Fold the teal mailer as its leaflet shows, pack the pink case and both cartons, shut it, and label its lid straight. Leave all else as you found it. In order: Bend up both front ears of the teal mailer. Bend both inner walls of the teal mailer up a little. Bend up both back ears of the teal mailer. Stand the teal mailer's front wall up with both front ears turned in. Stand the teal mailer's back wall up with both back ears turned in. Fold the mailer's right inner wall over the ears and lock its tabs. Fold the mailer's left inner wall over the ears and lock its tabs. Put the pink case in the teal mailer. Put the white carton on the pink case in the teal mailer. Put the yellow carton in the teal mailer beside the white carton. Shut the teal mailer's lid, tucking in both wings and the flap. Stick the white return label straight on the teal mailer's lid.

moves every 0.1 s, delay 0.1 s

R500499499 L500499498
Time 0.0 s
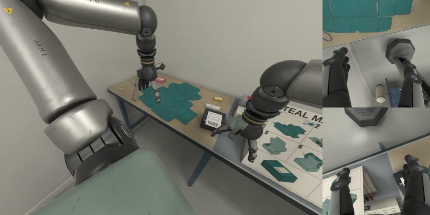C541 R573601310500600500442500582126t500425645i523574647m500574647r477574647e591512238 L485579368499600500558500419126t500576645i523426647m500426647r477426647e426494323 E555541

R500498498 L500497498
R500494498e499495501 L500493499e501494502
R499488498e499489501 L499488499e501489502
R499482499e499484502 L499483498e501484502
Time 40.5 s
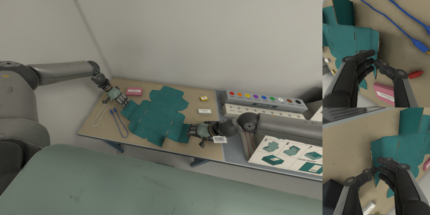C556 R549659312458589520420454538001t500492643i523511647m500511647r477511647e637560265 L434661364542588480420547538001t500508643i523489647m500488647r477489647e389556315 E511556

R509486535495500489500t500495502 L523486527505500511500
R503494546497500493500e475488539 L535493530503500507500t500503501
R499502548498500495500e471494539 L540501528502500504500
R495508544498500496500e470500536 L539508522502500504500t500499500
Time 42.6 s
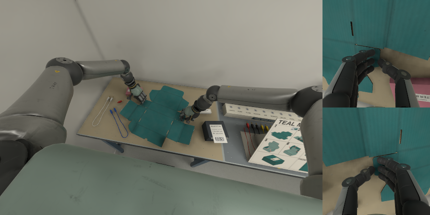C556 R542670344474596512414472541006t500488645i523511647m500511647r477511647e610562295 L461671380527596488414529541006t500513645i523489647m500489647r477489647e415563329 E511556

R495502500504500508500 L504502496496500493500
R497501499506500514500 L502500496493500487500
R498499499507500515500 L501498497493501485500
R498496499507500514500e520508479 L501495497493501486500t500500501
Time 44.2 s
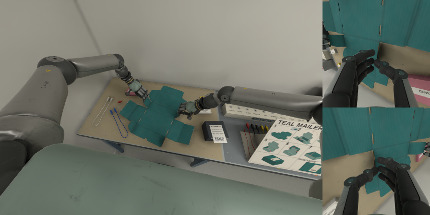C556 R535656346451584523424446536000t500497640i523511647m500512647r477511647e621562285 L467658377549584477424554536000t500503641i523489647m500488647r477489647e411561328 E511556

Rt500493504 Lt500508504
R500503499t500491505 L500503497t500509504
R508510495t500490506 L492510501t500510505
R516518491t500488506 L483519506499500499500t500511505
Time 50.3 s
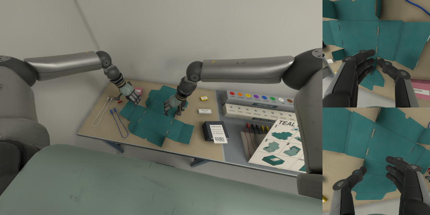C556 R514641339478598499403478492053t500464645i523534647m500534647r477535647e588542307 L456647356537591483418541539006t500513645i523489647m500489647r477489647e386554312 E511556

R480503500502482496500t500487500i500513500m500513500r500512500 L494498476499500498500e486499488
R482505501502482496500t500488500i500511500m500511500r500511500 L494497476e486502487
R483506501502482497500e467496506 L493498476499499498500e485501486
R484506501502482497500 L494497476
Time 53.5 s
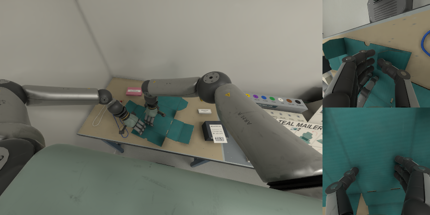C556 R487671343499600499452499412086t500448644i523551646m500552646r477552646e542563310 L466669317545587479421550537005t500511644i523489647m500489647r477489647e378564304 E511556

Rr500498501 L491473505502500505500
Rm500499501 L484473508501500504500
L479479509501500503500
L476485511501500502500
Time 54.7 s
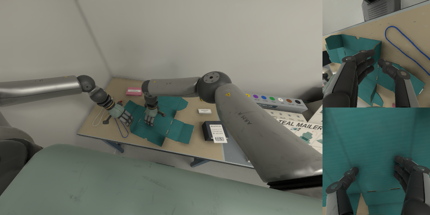C556 R487671343499600499452499412086t500447645i523551647m500551647r477551647e542563311 L447656326542589481419546537006t500513645i523489647m500489647r477489647e370557294 E511556

L501500501
L501501502
Rt500501501r500497500 L501502502
Rm500499500
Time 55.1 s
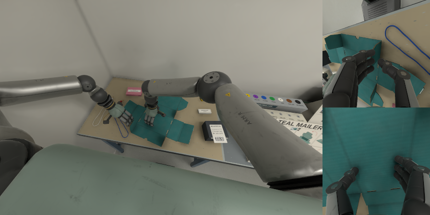C556 R487671343499600499452499412086t500447645i523551647m500551647r477551647e542563311 L447656327542589481419546537006t500513645i523489647m500489647r477489647e370557294 E511556

hold
hold
L500495495498500497500t500503500i500497500m500497500r500497500
L500491491496500493500t500507500i500494500m500494500r500494500
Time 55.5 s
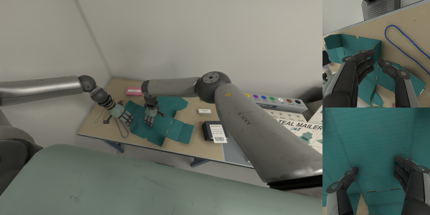C556 R487671343500600499452499412086t500447645i523551647m500551646r477551646e542563310 L447655326543588480420548537007t500513645i523488647m500488647r477489647e370557293 E511556

L499491489495499492500t500510500i500491500m500490500r500490500
L499493489495499492500t500512500i500489500m500489500r500489500
L500495490495499491500t500512500i500488500m500488500r500488500
L501497490495499491500t500513500i500488500m500488500r500488500
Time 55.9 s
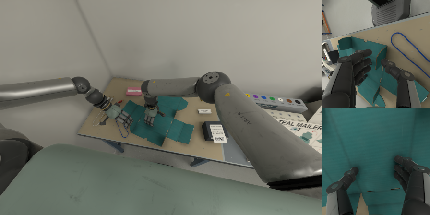C556 R487671343500600499452499412086t500447645i523551647m500551646r477551646e542563311 L447652321554580474427560532029t500524645i523477647m500477647r477477647e367557289 E511556

Rm500500501 L501499490495500492500t500513500i500488500m500488500r500488500
Rt500502500r500497501 L501500490495500492500t500511500i500490500m500490500r500490500
L502502490496499492500
L502503490495499492500
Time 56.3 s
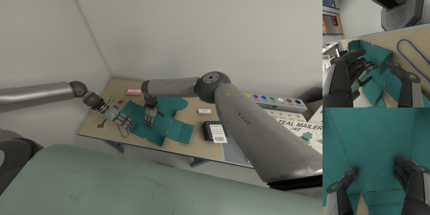C556 R487671343500600499452499412086t500447645i523551647m500551647r477551646e542563310 L448652317564571470435571526053t500536645i523465647m500465647r477465647e366558286 E511556

Rr500497501 L502504490495499491500
L503505491495499491500
L503506492495499492500
L505506493496500492500
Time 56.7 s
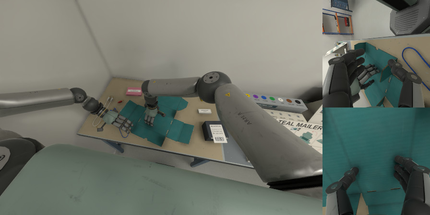C556 R487671344499600499452499412086t500447645i523551647m500551647r477551647e542563311 L449654313573559466444581519056t500538645i523464647m500464647r477464647e366560286 E511556

L505507493496500492500
L505508493495499492500
Rm500499501r500496501 L506508494495499492500e506506511
L506509495495499492500e507508511
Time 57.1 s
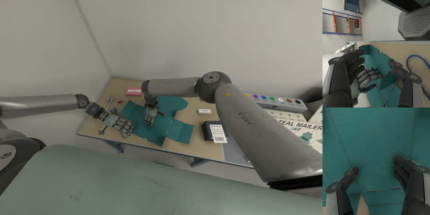C556 R487671344499600499452499412086t500447645i523551647m500551647r477551647e542563311 L452657310580547462455588513056t500538645i523464647m500464647r477464647e368563289 E511556

L506509496496499492500
L506509496496499492500
L506507501497500495500
L505506506
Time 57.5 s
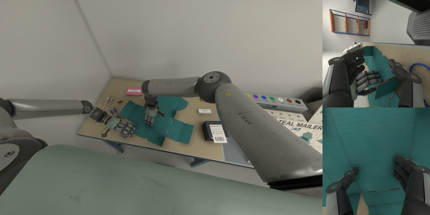C556 R487671343499600499452499412086t500447645i523551647m500551647r477551647e542563311 L454660309585536461464593507056t500538645i523464647m500464647r477464647e371568293 E511556

L505505509
L505503509500499500500
L505495511497498501500
L505487513493498501500
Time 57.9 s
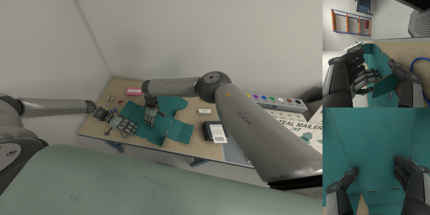C556 R487671343499600499452499412086t500447645i523551647m500551647r477551647e542563311 L456661313585535461464593504056t500538645i523464647m500464647r477464647e373570295 E511556

Rm500499500 L506484516490497501500
Rr500496501 L507484518488496502500
Ri500499500m500499500 L508485520488496502500
Rt500502501 L509487522487496502500
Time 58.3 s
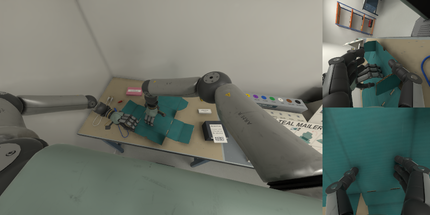C556 R487671344499600499452499412086t500447645i523551647m500551647r477551647e543563311 L458654319586530460461591485057t500539645i523464647m500464647r477464647e375570297 E511556

Ri500500499 L509490523486496502500t500499500
Ri500501500 L510492523485496503500
Ri500501500 L510495524485496503500
Rt500503501r500497501 L510498524484496503500
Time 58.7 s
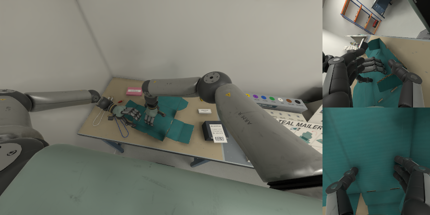C556 R487671344499600500452499412086t500446645i523550646m500550646r477550647e543563311 L461650328588525459458582461055t500537645i523464647m500464647r477464647e379572302 E511556

L510502523484496503500
Rm500500501 L510504521484496503500
Rt500504501m500501501 L509506520484497503500
Rr500497501 L508508520484497503500t500503500
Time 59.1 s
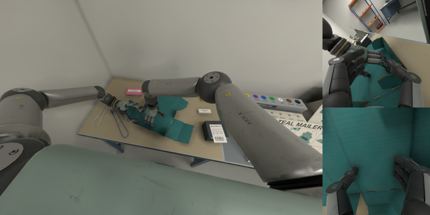C556 R487671344499600500452499412086t500447645i523551646m500550646r477550647e543563311 L465650337589520459456565438053t500535645i523464647m500464647r477464647e386577308 E511556

Rt500504500i500501501 L508510519484497504500t500504500
Rr500497501 L508512518484497504500t500505500
L508514518484497503500t500506500
L507514516485497503500t500507500
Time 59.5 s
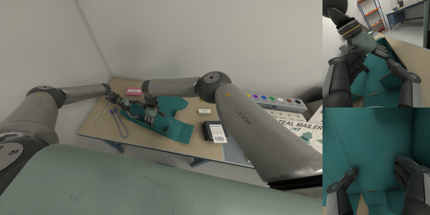C556 R487671344499600499452499412086t500448645i523552647m500551647r477551647e542563311 L468653345590515458456543421054t500535645i523464647m500464647r477464647e397582315 E511556

L505512510492499502500
hold
Rr500497500 Lt500504501
hold
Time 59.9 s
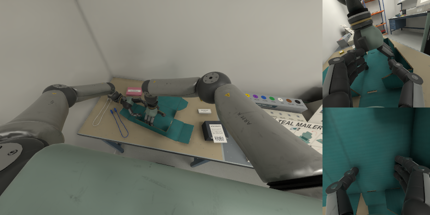C556 R487671344499600499452499412086t500447645i523551647m500551647r477551647e542563311 L469654348590514458455534417057t500539644i523464647m500464647r477464647e402583318 E511556

R501508498i500499500
R501489498499500500500
R501466499497500501500 Lt500502500
R500449500496501502500t500500501r500501500
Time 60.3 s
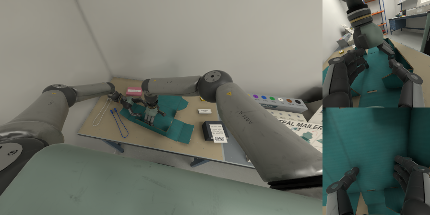C556 R487664343498600497452496412084t500450645i523551647m500551647r477549647e544559311 L469654348590514458455533417058t500540645i523464647m500464647r477464647e402583317 E511556

R499450495495501503500t500498500m500500499 Lt500501500
R491468479495500503500r500502500
R485491465495500502500 Lt500501500
R487518472496500502500 Lt500501500
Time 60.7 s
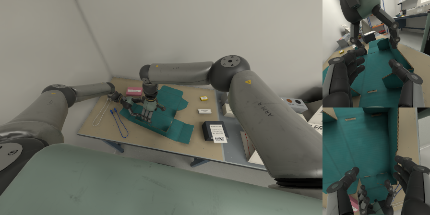C556 R483650334494599490452488413085t500448645i523551647m500551646r477550647e548552312 L469654348590514458455533417058t500539645i523464647m500464647r477464647e401583317 E511556

R495538488498500501500 Lt500500501
R502539501 Lt500500501
R506528510 Lt500501500
R505519510 Lt500501500
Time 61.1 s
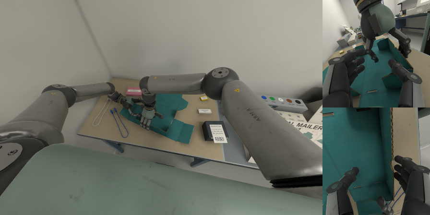C556 R483665334494599488452486413086t500448645i523551647m500551646r477550647e546561311 L469654348590514458455533417056t500538645i523464647m500464647r477464647e402583317 E511556

R503516504
R502514502 Lt500501500
R502513501e494505499 L501506500
Rm500498501r500496500 L503493505501499499500
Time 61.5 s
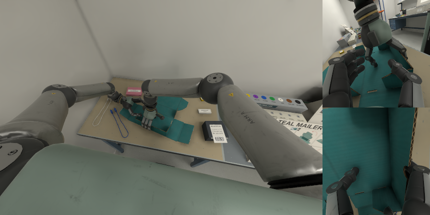C556 R483669335494599489452487413086t500449645i523551647m500553646r477554646e544563311 L469654348590514458455534417056t500538645i523464647m500464647r477464647e402583318 E511556

R501510500t500498500 L507480512497497501500
Rm500497501r500494501 L511480519492496504500t500500499
Ri500499500 L514490523489495507500
R502509500t500497501m500496500r500493501 L516495526487494508500t500499500e519500511
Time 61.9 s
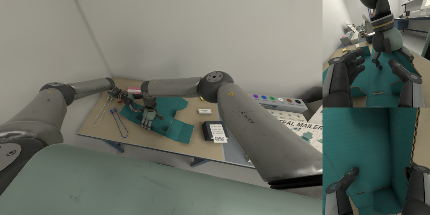C556 R483669335494599490452489413087t500449644i523551647m500553647r477554646e544563311 L473647356591516461459521412056t500538645i523464647m500464647r477464647e403581319 E511556

Rm500496500r500492501 L515496526486494508500
Rm500495501 L514497526487494508500
Rt500497502r500491501 L515497526487494508500
Rr500491501 L515498525487494508500
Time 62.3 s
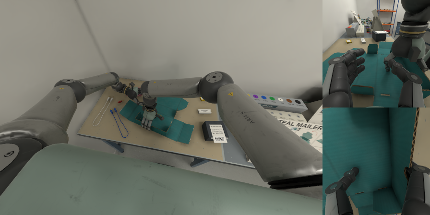C556 R483669335494599490451489413086t500448644i523551647m500552647r477554646e544563311 L479646367592520466466498406056t500538645i523464647m500464647r477464647e414581324 E511556

Rm500495500r500491501 L514503523487494509500
Rt500497501r500490501 L511514518488494509500
L507527512490494508500
L504536505493494507500
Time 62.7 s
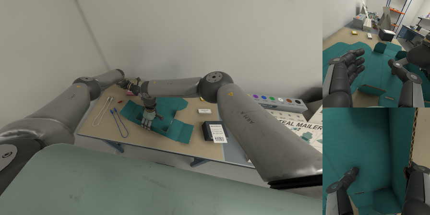C556 R483669335495599491451489413086t500448645i523551647m500551647r477553646e544563311 L484652376592526470476477406056t500538645i523464647m500464647r477464647e428584327 E511556

Rt500497501r500490501 L501536499495494507500
L497522492
Rm500495500r500489501 L494505487502500500500
Rt500496501 L491493485505502496500
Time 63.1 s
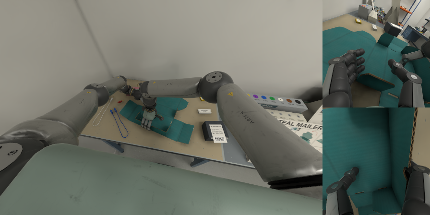C556 R482669335495599491451489413086t500448645i523551647m500551647r477552647e543563311 L483662373592530473481473406056t500538645i523464647m500464647r477464647e429589325 E511556

L491488486506504494500
L490488485506505492500
Rm500496500r500489500 L490488484505506491500r500506500
R503510502 L489490483505506490500r500508500
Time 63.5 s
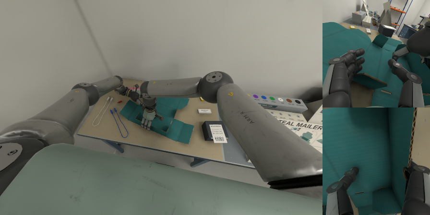C556 R482669334495599491452490413085t500448645i523551647m500551647r477552647e544563311 L479656367593522469472484405056t500538645i523464647m500464647r477456647e420587324 E511556

L488492482506505490500r500511500
Rt500496500 L488495480505505490500r500512499
Rr500488500 L488498480504505491500r500514499
L488500480504504491500r500514499
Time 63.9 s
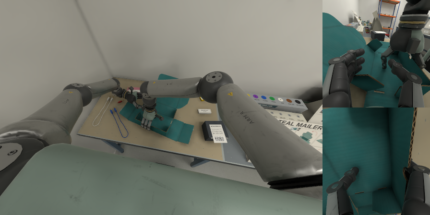C556 R482669335495599491452490413086t500447645i523551647m500551646r477552646e544563311 L474653360592511463463499407056t500538645i523464647m500464647r477458646e414586322 E511556

L488503479505504491500r500514499
L488506478505504493500r500514499
L489508479505503496500
Rt500497500 L490510479503502498500
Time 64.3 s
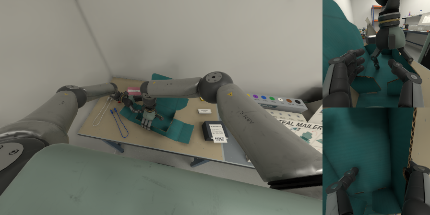C556 R483669335495599491451490413086t500447645i523551647m500550646r477551646e544563311 L469653352591505459459514410056t500538645i523464647m500464647r477466646e408586320 E511556

Rm500497501 L491511481501501499500
Rr500489501 L494509488r500506500
L497507494497500501500r500503501
Rt500498501m500498500 L498511497499499501500r500503501
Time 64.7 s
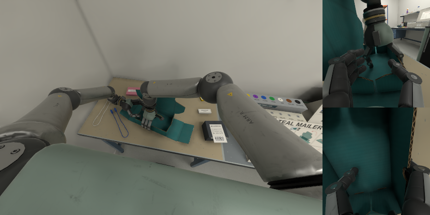C556 R483669335495599491452489413086t500447644i523551647m500550647r477551646e544563311 L467655347591505459458517411056t500538645i523464647m500464647r477468646e404587318 E511556

Rr500488501 L498514497501499500500r500503500
L498514497500499500500r500503500
Lt500502500r500502500
Lt500503500
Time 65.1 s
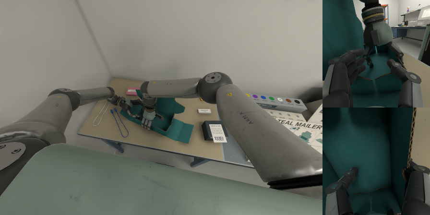C556 R482670336495599491452489413086t500446645i523551647m500550647r477551647e543563312 L467655348591505460459520411053t500535645i523464647m500464647r477466647e403587318 E511556

Lt500504500r500502500
R503507502t500501501i500498500m500499500r500494501 Lr500502499
R501496499t500506500i500495500m500500499r500499500 Lt500505500
R499482496t500510500i500491500 Lt500505500r500502499
R498465495497500501500t500512500i500489500m500501500r500501500 Lt500505500r500501500
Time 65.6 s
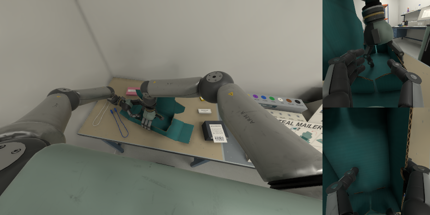C556 R482666334494599489452488413082t500450645i523547647m500550646r477549647e545561311 L467655347591505460459520411055t500537645i523464647m500464647r477466646e403587316 E511556

R499456494497500501500t500510500i500490500 L498514497
R504454494497503502500i500495500 Lt500504500r500499500
R511458494498507502500t500505500i500496500 Lr500498500
R521471493498512502500t500501500i500495500m500493500r500494500
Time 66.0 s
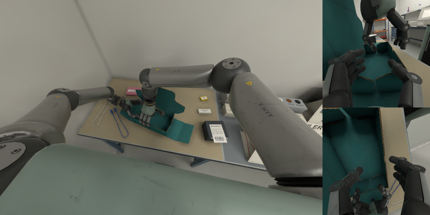C556 R484647331491599487448484416074t500459645i523538647m500551647r477551647e554551313 L467655347591505460460520411056t500538645i523464647m500464647r477466646e403587317 E511556

R528486491497516502500t500515497i500488498m500485499r500486499 Lr500498500
R531493489497518503500t500502500i500499500m500498500r500499500 Lr500497500
R531494489497518503500m500499500r500499499 Lt500505501
R531494490497518503500m500499500r500499500e547503491
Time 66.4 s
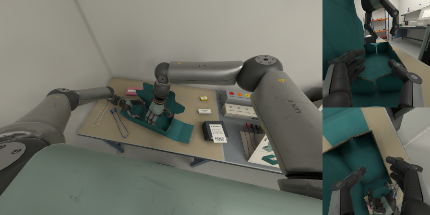C556 R496642326484598487429479433062t500465644i523533646m500544647r477545647e574552312 L467655347592506460460519411056t500538645i523464647m500464647r477465646e402587316 E511556

R531495490498519503500m500495500r500495500e546502490
R531495489498519502500r500495500 Lr500497501
R531495489497518502500i500501500m500495500r500495500 Lt500504500
R531495490497518503500t500502500i500499500m500499500r500499500
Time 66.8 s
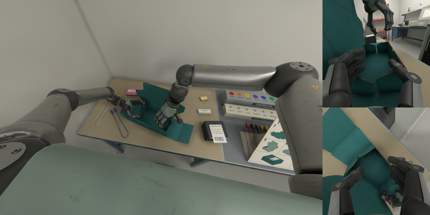C556 R510639322476597490414474457059t500462645i523536647m500539646r477540647e594554306 L466656347592506460460519410056t500538645i523464647m500464647r477464647e402587316 E511556

R530496490498518503500t500499500i500501500m500497500r500496500
R529499490498518502500r500497500 Lr500498500
R527502491498517502500t500499500
R526506492499518502500
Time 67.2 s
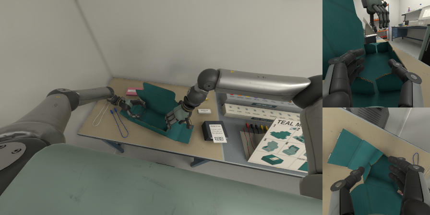C556 R523639317470595495406470482057t500462645i523536646m500537646r477537647e611557296 L466656347592506460460520410056t500538645i523464647m500464647r477463647e402587317 E511556

R525509493499518501500 Lt500504499
R523513494500518501500 Lr500498499
R522516494500518501500
R522516493500518501500
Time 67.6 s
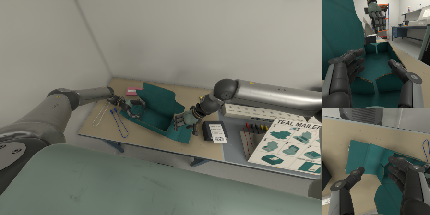C556 R533644314468595503406468509057t500462645i523536646m500537647r477536647e623561285 L466656347592506460460520410056t500538645i523464647m500464647r477464646e402587317 E511556

R521517494500518501500e519508476
R521520494500518500500e517508477
R519524495500518500500e514512478
R513535496500513501500e507518483
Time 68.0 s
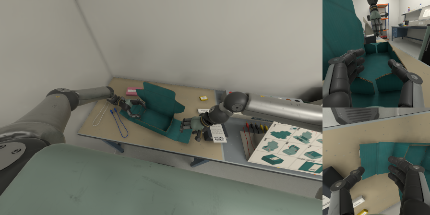C556 R543652312469594512412467535057t500462645i523536646m500537647r477536647e630565275 L466655347592506460460520411056t500538644i523464647m500464647r477463646e402587317 E511556

R506541498500507501500 Lr500499501
R501533500501503502500 Lt500505501
R496520502502500503500
R490509505503500505500
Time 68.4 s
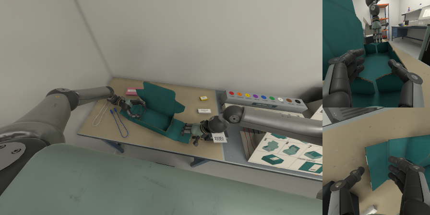C556 R544666312467593515416463539057t500462645i523536646m500537647r477536647e631573271 L466655347592506460460520411056t500538645i523464647m500464647r477463647e402587317 E511556

R484500507503500507500
R485490507503500506500 Lr500501500
R487482507 Lr500501500
R485471508500500500500
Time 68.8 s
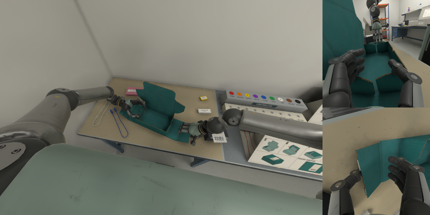C556 R538662314460589519419455538057t500462645i523536646m500537647r477536647e631574271 L466655347592506460460520411056t500538645i523464647m500464647r477464647e402587317 E511556

R482463509499500498500
R478462511498500497500e482479532 Lr500499500
R474466513498500496500t500501500
R469471516498500496500
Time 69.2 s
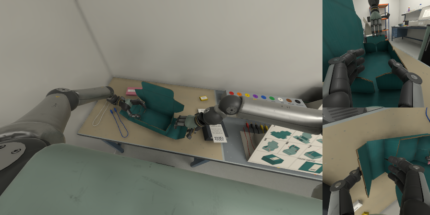C556 R529647318463591517417459539059t500460645i523536646m500537647r477536647e624566283 L466655347592506460460519410057t500539645i523464647m500464647r477463647e402587317 E511556

R466478517498500496500 Lt500503500
R461483519498499496500t500503500
R459489520498499496500e452487537 Lt500503500
R458497521498500496500
